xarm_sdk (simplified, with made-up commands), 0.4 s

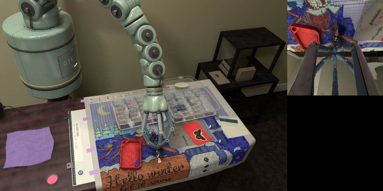R 674 -188 800, 33 -47 -82, 88 -17 45, 14, tips 0 -21 191, 17 -6 190, 5 7 186, -6 8 187, -8 -3 187. Camera 833 -714 1544, -30 68 -67, 90 43 4
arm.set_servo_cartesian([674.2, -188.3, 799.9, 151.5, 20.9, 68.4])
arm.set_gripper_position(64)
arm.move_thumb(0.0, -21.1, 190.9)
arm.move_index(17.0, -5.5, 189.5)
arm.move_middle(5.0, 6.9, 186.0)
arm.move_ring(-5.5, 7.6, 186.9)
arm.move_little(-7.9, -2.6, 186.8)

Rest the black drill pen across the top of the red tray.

arm.set_servo_cartesian([665.8, -196.3, 810.7, 159.7, 18.1, 85.7])
arm.set_gripper_position(0)
arm.move_thumb(0.0, -10.4, 187.3)
arm.move_index(7.0, -4.5, 186.5)
arm.move_middle(4.7, 5.6, 185.6)
arm.move_ring(-3.9, 5.9, 185.5)
arm.move_little(-6.5, -2.1, 185.6)
